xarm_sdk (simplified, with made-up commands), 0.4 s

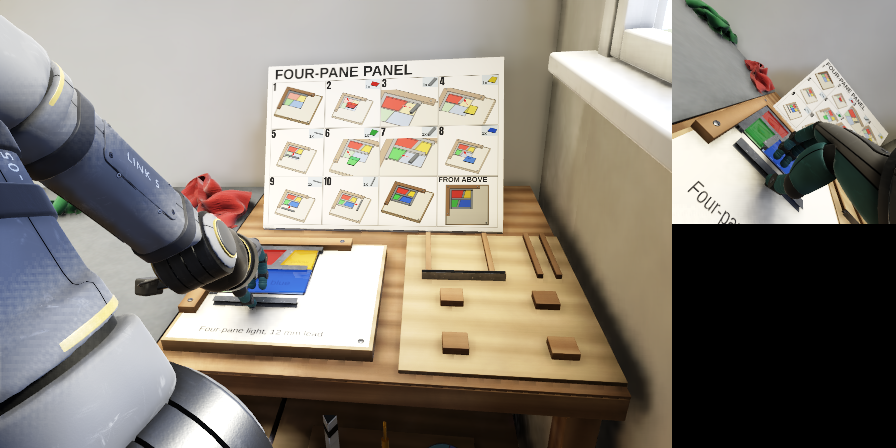R 474 94 897, 29 -1 -96, 96 -1 29, 19, tips 13 24 104, 20 55 105, 5 55 106. Base. Camera -72 -123 1269, 88 16 -44, 14 -99 -7
arm.set_servo_cartesian([474.5, 93.9, 897.1, 162.9, 0.5, 89.3])
arm.set_gripper_position(196)
arm.move_thumb(12.7, 23.7, 104.5)
arm.move_index(20.4, 55.0, 105.1)
arm.move_middle(5.1, 54.8, 105.7)
base.move(0.0, 0.0, 0.0)

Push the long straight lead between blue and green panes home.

arm.set_servo_cartesian([498.8, 96.8, 896.6, 162.9, 0.6, 89.3])
arm.set_gripper_position(195)
arm.move_thumb(12.7, 23.9, 104.5)
arm.move_middle(5.1, 54.9, 105.6)
base.move(-0.1, -0.1, 0.0)
